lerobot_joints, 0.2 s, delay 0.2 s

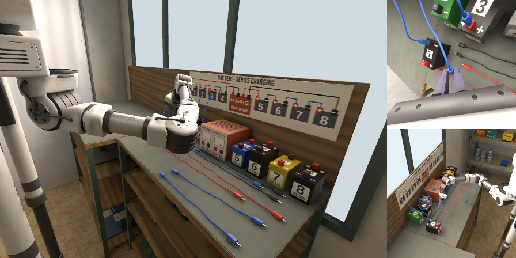R joints 47 79 -73 110 98 -79 30, 720 162 148, 6 54 -84, 53 -73 -43, 13. Torso joints 658. Base. Camera 236 -636 410, 59 74 -33, 79 -61 4
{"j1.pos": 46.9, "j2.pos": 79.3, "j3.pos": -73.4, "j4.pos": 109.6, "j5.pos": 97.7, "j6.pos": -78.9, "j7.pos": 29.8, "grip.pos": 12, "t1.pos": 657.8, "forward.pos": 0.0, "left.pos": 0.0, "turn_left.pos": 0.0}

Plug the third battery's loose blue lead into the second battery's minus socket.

{"j1.pos": 39.0, "j2.pos": 84.9, "j3.pos": -74.3, "j4.pos": 106.6, "j5.pos": 82.2, "j6.pos": -71.7, "j7.pos": 35.1, "grip.pos": 0, "t1.pos": 657.9, "forward.pos": 0.1, "left.pos": 0.0, "turn_left.pos": 0.0}
